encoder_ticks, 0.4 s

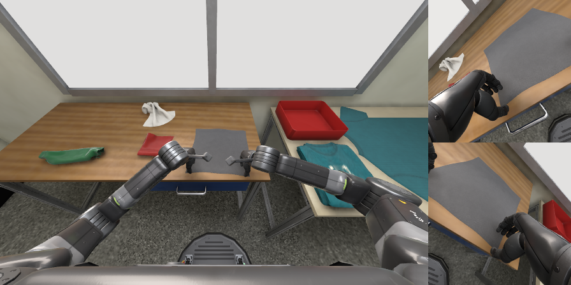R joints 47 43 -69 122 28 -84 69, 401 -136 885, -9 0 -100, 100 3 -9, 40, tips 15 20 124, 21 74 125, 4 75 125, -13 75 122, -27 77 109. L joints 27 25 -44 117 15 -94 47, 416 103 884, -9 0 -100, -100 4 9, 40, tips 15 -20 124, 21 -75 125, 4 -75 125, -12 -75 122, -28 -77 109. Torso joints 355. Base. Head 0 49. Camera 73 -1 1445, 66 0 -76, 0 -100 0
2578,2539,1260,3432,2367,1089,2834,40,15,20,124,21,74,125,4,75,125,-13,75,122,-27,77,109,2359,2330,1551,3376,2219,976,2584,40,15,-20,124,21,-75,125,4,-75,125,-12,-75,122,-28,-77,109,355,0,0,2048,2047,2601

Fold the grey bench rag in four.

2551,2536,1247,3411,2334,1119,2838,40,15,19,124,21,74,125,4,75,125,-13,75,122,-27,77,109,2336,2332,1540,3355,2199,1015,2587,41,15,-19,124,21,-75,125,4,-75,126,-12,-75,122,-28,-77,109,356,0,0,2048,2047,2601
